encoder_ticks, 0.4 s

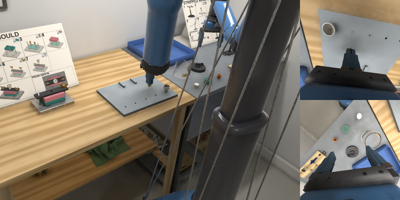R joints 15 12 99 0 -111 2, 486 -325 197, 0 0 -100, 30 96 0, 94. L joints -27 8 80 0 -88 38, 442 28 68, 0 0 -100, -19 98 0, 3. Torso joints 845. Base. Camera -693 681 844, 71 -42 -56, -45 -89 10
2221,2182,3177,2051,784,2072,94,1737,2144,2961,2048,1042,2483,3,845,0,0,2048

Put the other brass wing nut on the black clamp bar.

2220,2182,3177,2051,784,2073,94,1855,2100,3103,2050,942,2711,0,845,0,0,2048
